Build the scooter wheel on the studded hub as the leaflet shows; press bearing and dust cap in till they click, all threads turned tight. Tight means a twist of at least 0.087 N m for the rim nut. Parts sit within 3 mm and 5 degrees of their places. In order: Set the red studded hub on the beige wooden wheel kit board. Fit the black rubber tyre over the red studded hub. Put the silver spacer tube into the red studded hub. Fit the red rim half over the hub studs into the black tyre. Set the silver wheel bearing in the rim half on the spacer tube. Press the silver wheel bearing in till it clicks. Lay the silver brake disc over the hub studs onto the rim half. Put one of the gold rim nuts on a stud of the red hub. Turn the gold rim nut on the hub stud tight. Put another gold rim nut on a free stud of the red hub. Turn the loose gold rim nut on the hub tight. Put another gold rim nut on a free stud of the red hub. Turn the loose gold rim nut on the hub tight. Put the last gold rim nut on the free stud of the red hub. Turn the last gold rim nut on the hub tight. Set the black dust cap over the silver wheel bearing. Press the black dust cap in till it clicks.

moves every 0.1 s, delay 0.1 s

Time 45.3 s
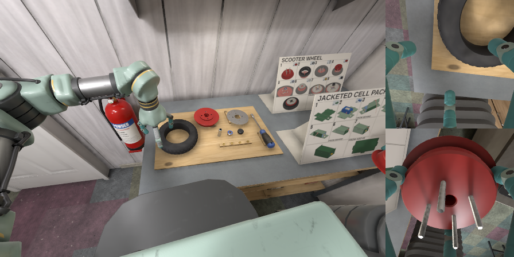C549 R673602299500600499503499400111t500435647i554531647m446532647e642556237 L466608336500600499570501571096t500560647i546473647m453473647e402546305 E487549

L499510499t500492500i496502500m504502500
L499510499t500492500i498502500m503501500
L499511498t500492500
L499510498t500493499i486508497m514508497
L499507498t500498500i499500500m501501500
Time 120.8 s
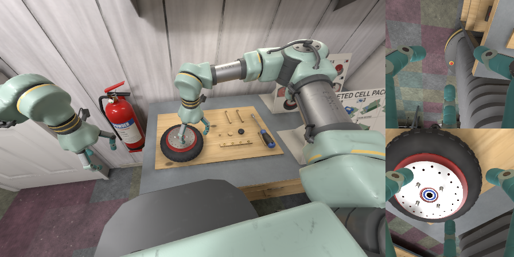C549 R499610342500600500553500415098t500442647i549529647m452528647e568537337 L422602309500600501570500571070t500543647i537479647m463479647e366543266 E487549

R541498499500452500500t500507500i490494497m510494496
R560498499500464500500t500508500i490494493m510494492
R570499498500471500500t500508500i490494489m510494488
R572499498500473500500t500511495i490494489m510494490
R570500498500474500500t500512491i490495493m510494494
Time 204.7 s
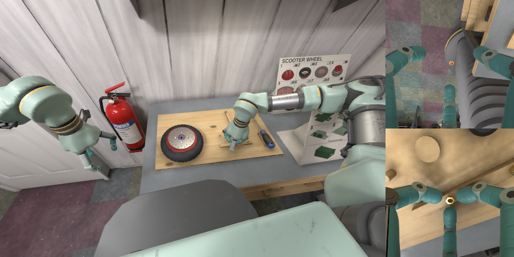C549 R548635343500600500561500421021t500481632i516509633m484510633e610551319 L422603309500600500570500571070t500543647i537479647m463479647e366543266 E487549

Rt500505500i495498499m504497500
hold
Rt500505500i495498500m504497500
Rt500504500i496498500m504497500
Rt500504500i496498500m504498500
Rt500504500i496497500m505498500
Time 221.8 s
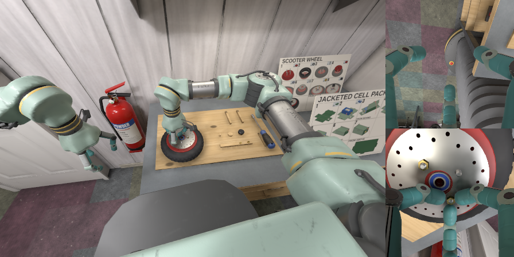C549 R482621342500600500418500443015t500485633i513509633m487508633e553558339 L422603309500600500570500571070t500543647i537479647m463479647e366543266 E487549

R501499499500419500500
R501499499500419500500
R501499499500419500500
R501499499500419500500
R501498499500419500500
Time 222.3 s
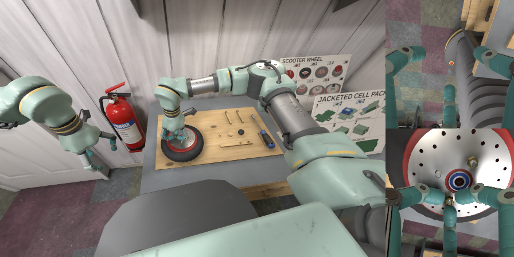C549 R482621342500600500507500400016t500484633i514508633m486508633e552550339 L422603309500600500570500571070t500543647i537479647m463479647e366543266 E487549

R501498499500418500500
R501498499500418500500
R502499499500418500500
R502499499500419500500
R502499499500419500500
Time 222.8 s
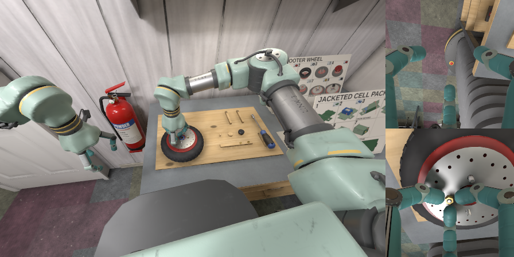C549 R482621342500600500590500457016t500484633i514508633m486508633e550543339 L422603309500600501570500571070t500543647i537479647m463479647e366543266 E487549

R501498499500419500500
R501499499500418500500
R501498499499418500500
R501499499499418500500
R501498500500419500500
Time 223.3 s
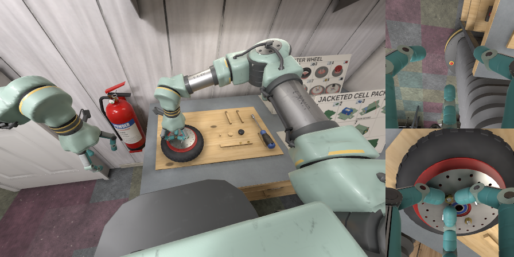C549 R482621342500600500583500556016t500484633i514508633m486508633e549538338 L422603309500600501570500571070t500543647i537479647m463479647e366543266 E487549

R501499499500419500500
R501499499500419500500
R502499499500419500500
R501498499500422500500
R502499499500442500500
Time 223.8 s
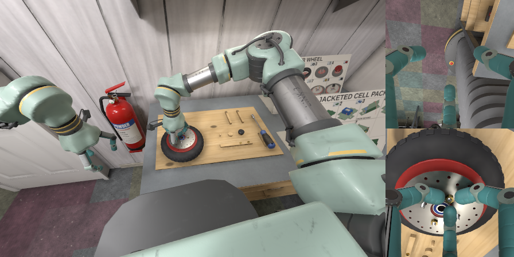C549 R482621342500600500493500600016t500484633i514508633m486508633e547534337 L422603309500600501570500571070t500543647i537479647m463479647e366543266 E487549

R501499499500464500500
hold
hold
hold
hold
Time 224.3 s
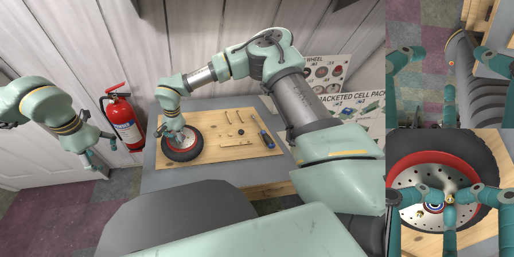C549 R482621342500600500453500588016t500484633i514508633m486508633e547533337 L422603309500600501570500571070t500543647i537479647m463479647e366543266 E487549

hold
R501498499500496500500t500504500i496498500m504498500
R501498499500493500500t500505500m504497500
R501498499500490500500t500505500i496498500m504497500
R502499499500491500500t500505500i495497500m505497500
R502499499500499500500t500505500m505497500
R502499499500512500500t500499500i500500499m505497500
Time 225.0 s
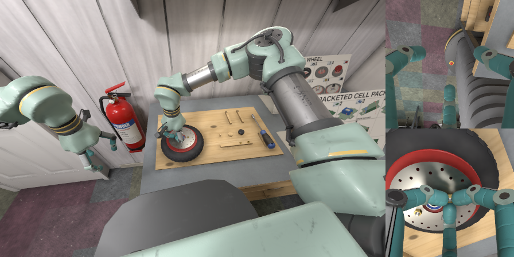C549 R482621342500600500447500585006t500490633i510506633m490505633e546532337 L422603309500600501570500571070t500543647i537479647m463479647e366543266 E487549

R502500500500534500500t500502498i496497497m503498497
R501501500500554500500t500504496i494496495m505497495
R501501499500569501500
R501500499500577501500t500505497
R501500499500581501500i493496495m506497495
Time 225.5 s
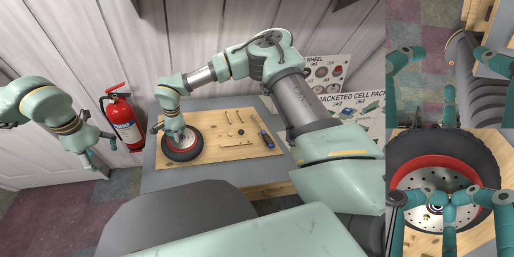C549 R482620342500600500485500599004t500490633i509506633m492504633e547534337 L422603309500600501570500571070t500543647i537479647m463479647e366543266 E487549

R501500500500582500500t500506497i492495495m507497495e504516503
R501500500500582500500
R501500500500582500500t500507495i491494493m508496493
R501500500500582500500
R502500500500582500500t500508494i490493492m510495492
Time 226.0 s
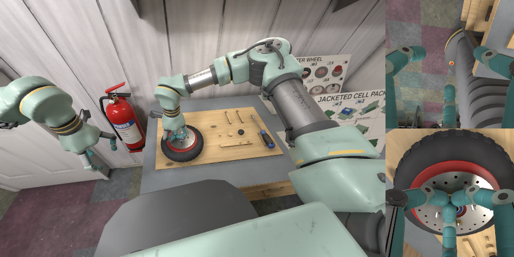C549 R482621342500600500583500556004t500490633i509506633m492504633e549539338 L422603309500600501570500571070t500543647i537479647m463479647e366543266 E487549

R502500500500583500500
R502500500500583500500t500509494i489492491m511494491
R502500500500583500500
R502500500500582500500t500510493i487491490m513493490
R502500500500582500500
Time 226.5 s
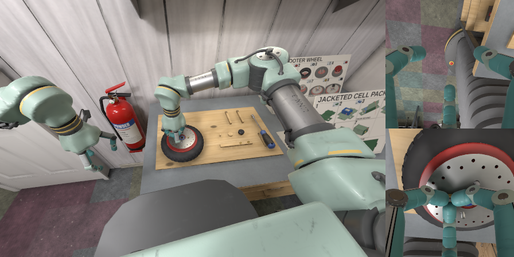C549 R482621342500600500590500455004t500490633i509506633m492504633e551544339 L422603309500600501570500571070t500543647i537479647m463479647e366543266 E487549

R502500500500582500500i487491489m513493489
R502500500500582500500
R503500500500582500500
R503500500500582500500
R503500500500583500500
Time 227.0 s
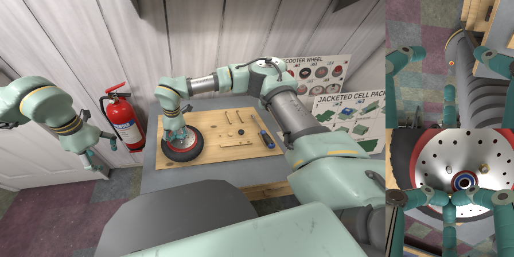C549 R482621342499600500517500401004t500490633i509506633m492504633e552549339 L422603309500600501570500571070t500543647i537479647m463479647e367543266 E487549

R503500500500583500500
R503500500500583500500
R503500500500582500500
R503500499500578500500
R503499499500559500500
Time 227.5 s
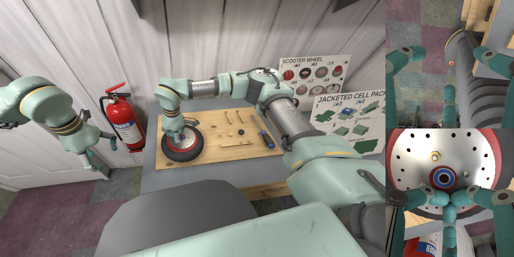C549 R482621342500600500423500437004t500490633i509506633m492505633e553556339 L422603309500600501570500571070t500543647i537479647m463479647e367543266 E487549

hold
hold
hold
hold
hold
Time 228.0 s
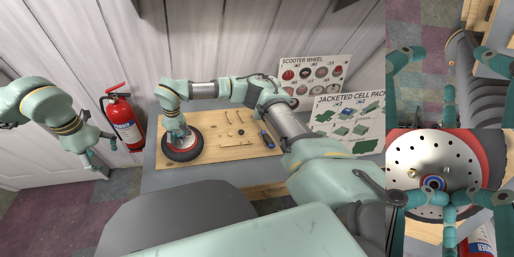C549 R482621342500600501402500482004t500490633i509506633m492505633e553560339 L422603309500600500570500571070t500543647i537479647m463479647e367543266 E487549

R502500499499506500500t500508495i490492492m511494492
R502500499499510500500t500503498i496497497m504498497
R502500499500505500500t500499500i501500500m499500500
R502500499500493500500t500498500i502501500m498501500
R502500499500470500500t500496500i503502500m497502500
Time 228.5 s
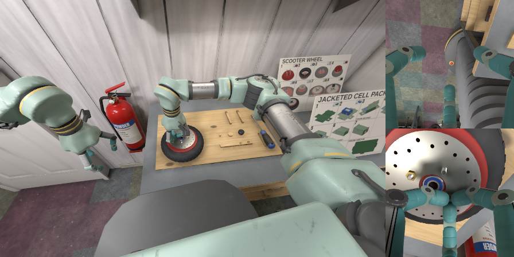C549 R482621342500600500401500489004t500490633i509506633m492505633e553561339 L422603309500600501570500571070t500543647i537479647m463479647e366543266 E487549

R502500499500448500500t500495500i504503500m496502500
R501499500500432500500t500496500i504502500m495503500
R501499499500424500500
R501498499500420500500i501500500m498501500
R501498499500419500500
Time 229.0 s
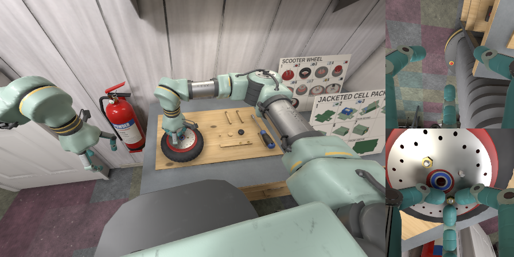C549 R482621342500600500431500428016t500484633i514509633m486508633e552554339 L422603309500600500570500571070t500543647i537479647m463479647e366543266 E487549

R501499499500419500500
R501498499500419500500
R502499499500419500500
R502498499500418500500
R502499499500418500500
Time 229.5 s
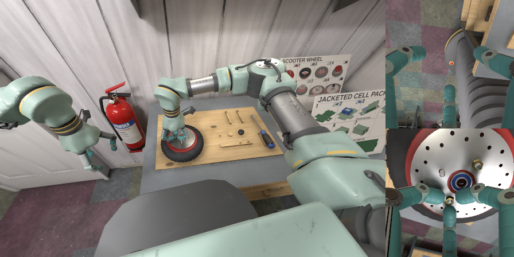C549 R482621342500600500528500404016t500484633i514509633m486508633e551547339 L422603309500600500570500571070t500543647i537479647m463479647e366543266 E487549

R501499499500418500500
R501499499500419500500
R501499499500419500500
R501498499500419500500
R501498499499419500500
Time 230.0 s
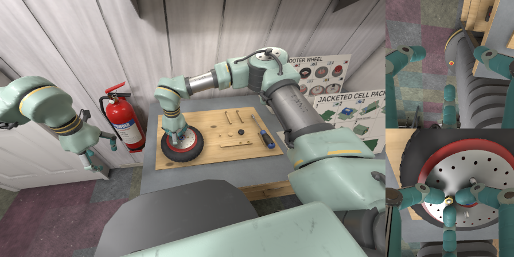C549 R482621342500600500594500466016t500484633i514509633m486508633e550542339 L422603309500600501570500571070t500543647i537479647m463479647e366543266 E487549

R501499499500418500500
R501499500500418500500
R502499499500418500500
R502498499500419500500
R501498499500419500500
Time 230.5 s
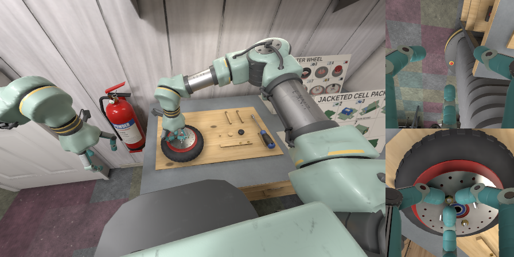C549 R482621342500600500576499565016t500484633i514509633m486508633e548537338 L422603309500600500570500571070t500543647i537479647m463479647e366543266 E487549

R501499499500419500500
R501499499500418500500
R501499499500422500500
R501499499500442500500
R501499499500465500500
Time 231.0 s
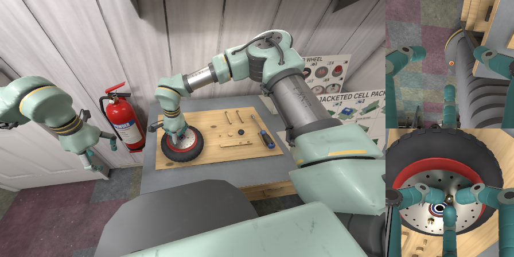C549 R482621342500600500483500598016t500484633i514509633m486508633e547534337 L422603309500600501570500571070t500543647i537479647m463479647e366543266 E487549

hold
hold
hold
hold
R502498499500496500500t500505500i496497500m504498500
